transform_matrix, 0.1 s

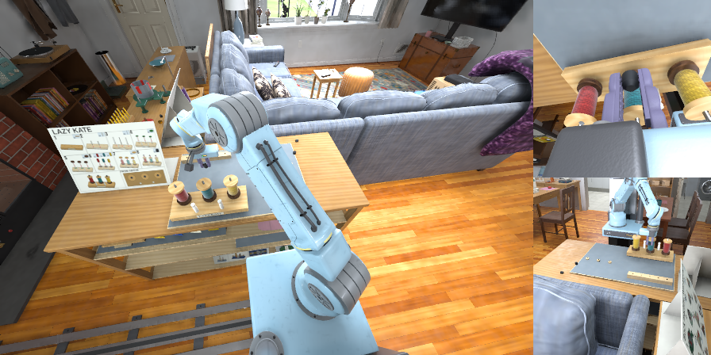R 558 346 161, 0 0 -100, -2 -100 0, 17. Base. Head -10 52. Camera 14 171 717, 61 -11 -79, -18 -98 0
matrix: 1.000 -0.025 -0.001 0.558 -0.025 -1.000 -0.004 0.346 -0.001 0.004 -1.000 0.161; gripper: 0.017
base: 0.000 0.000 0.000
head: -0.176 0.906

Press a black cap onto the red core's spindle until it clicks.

matrix: 1.000 -0.024 -0.002 0.528 -0.024 -1.000 -0.003 0.385 -0.002 0.003 -1.000 0.178; gripper: 0.009
